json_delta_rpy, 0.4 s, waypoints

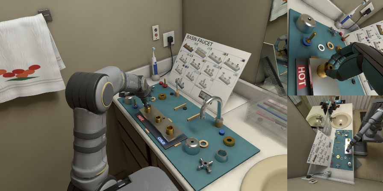R 404 -347 78, 5 -6 -100, 70 -71 8, 12, tips 12 26 105, 21 50 105, 5 50 105. Base. Camera -302 -14 630, 77 -35 -54, -47 -87 -11

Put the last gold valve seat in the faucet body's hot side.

{"arm": {"position": {"x": 0.3, "y": -0.1, "z": 0.7}, "grip": 0.18, "thumb": {"thumb_x": 0.1, "thumb_y": -1.1, "thumb_z": 0.0}, "index": {"index_x": 0.0, "index_y": 1.1, "index_z": 0.1}, "middle": {"middle_x": 0.0, "middle_y": 1.0, "middle_z": 0.0}}, "base": {"forward": -0.1, "left": -0.6, "turn_left": 0.1}}
